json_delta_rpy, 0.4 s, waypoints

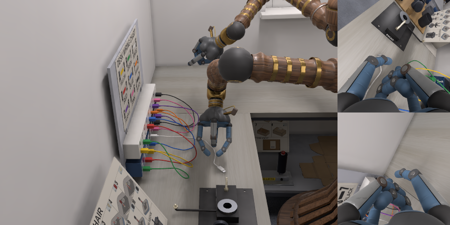R 732 -322 243, 73 -26 -63, -59 22 -78, 0, tips 0 27 136, 17 0 179, 0 -26 93, -17 0 178. L 595 197 79, 0 73 -69, 0 69 73, 0, tips 0 -27 136, 20 0 179, 0 26 93, -19 0 179. Base. Camera 508 1443 962, 17 -85 -49, -98 -17 -6

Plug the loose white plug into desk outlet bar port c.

{"right": {"position": {"x": 0.0, "y": 0.2, "z": 0.0}, "thumb": {"thumb_x": 0.0, "thumb_y": 7.7, "thumb_z": -15.7}, "index": {"index_x": 0.5, "index_y": 0.2, "index_z": 0.0}, "middle": {"middle_x": 0.0, "middle_y": 1.2, "middle_z": 15.6}, "ring": {"ring_x": -0.1, "ring_y": 0.0, "ring_z": -0.7}}, "left": {"position": {"x": -1.9, "y": -2.5, "z": -6.9}, "rotation": {"roll": -4.0, "pitch": -0.2, "yaw": 11.9}, "thumb": {"thumb_x": 0.0, "thumb_y": -7.2, "thumb_z": -14.8}, "index": {"index_x": -0.3, "index_y": 0.3, "index_z": -0.1}, "middle": {"middle_x": 0.0, "middle_y": -1.5, "middle_z": 15.4}, "ring": {"ring_x": -0.4, "ring_y": 0.1, "ring_z": 0.2}}, "base": {"forward": 0.1, "left": 0.1, "turn_left": 0.0}}
